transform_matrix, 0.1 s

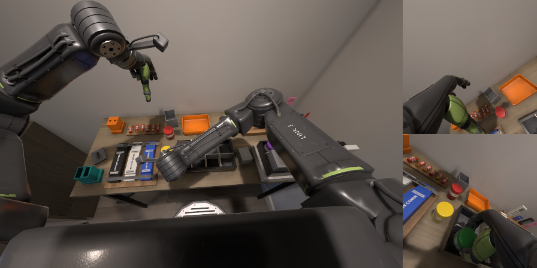R 334 60 87, 0 -3 -100, 99 -16 0, 43, tips 15 15 125, 25 73 125, 7 73 125, -10 43 56, -22 42 51. L 502 149 326, 0 0 -100, -100 0 0, 96, tips 15 12 123, 23 -106 124, 6 -106 125, -10 -40 67, -21 -39 59. Base. Head -3 56. Camera 95 -2 620, 56 -3 -83, -6 -100 0
right matrix: 0.158 0.987 0.001 0.334 0.987 -0.158 -0.026 0.060 -0.026 0.005 -1.000 0.087; gripper: 0.043; thumb: 0.015 0.015 0.125; index: 0.025 0.073 0.125; middle: 0.007 0.073 0.125; ring: -0.010 0.043 0.056; little: -0.022 0.042 0.051
left matrix: 0.000 -1.000 -0.002 0.502 -1.000 0.000 -0.001 0.149 0.001 0.002 -1.000 0.326; gripper: 0.096; thumb: 0.015 0.012 0.123; index: 0.023 -0.106 0.124; middle: 0.006 -0.106 0.125; ring: -0.010 -0.040 0.067; little: -0.021 -0.039 0.059
base: 0.000 0.000 0.000
head: -0.060 0.973

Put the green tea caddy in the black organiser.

right matrix: 0.158 0.987 0.001 0.334 0.987 -0.158 -0.026 0.060 -0.025 0.005 -1.000 0.075; gripper: 0.028; thumb: 0.016 0.034 0.122; index: 0.024 0.066 0.124; middle: 0.006 0.063 0.122; ring: -0.010 0.043 0.055; little: -0.021 0.041 0.052
head: -0.060 0.971
